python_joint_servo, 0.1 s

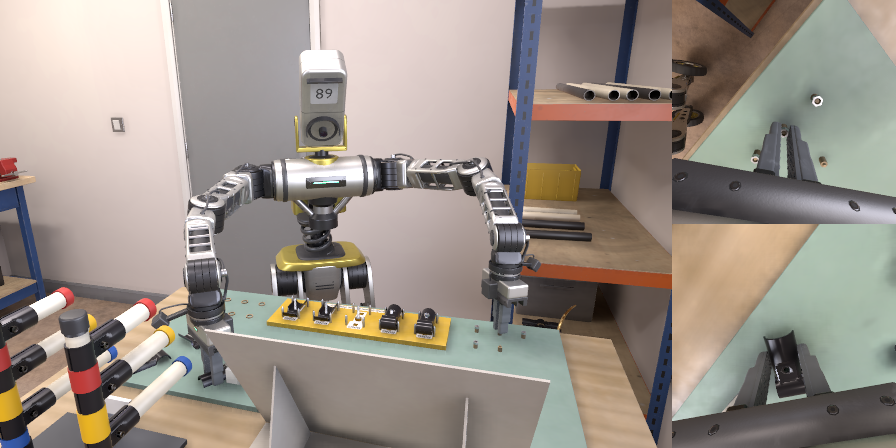R joints 88 24 -102 30 -80 82 -110, 616 -316 25, 0 0 -100, -90 -43 0, 32. L joints 100 32 -123 54 114 -73 108, 582 312 35, 0 0 -100, 100 4 0, 9. Torso joints 402. Base. Camera 1484 -220 582, -94 17 -29, 18 98 -2
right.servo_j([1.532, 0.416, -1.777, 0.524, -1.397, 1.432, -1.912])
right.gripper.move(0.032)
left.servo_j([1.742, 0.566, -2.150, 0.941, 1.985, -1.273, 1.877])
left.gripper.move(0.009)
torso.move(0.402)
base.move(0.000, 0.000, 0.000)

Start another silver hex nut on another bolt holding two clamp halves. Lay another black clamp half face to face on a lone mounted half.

right.servo_j([1.556, 0.434, -1.777, 0.560, -1.399, 1.449, -1.890])
right.gripper.move(0.000)
left.servo_j([1.767, 0.574, -2.144, 0.960, 1.982, -1.295, 1.887])
left.gripper.move(0.000)
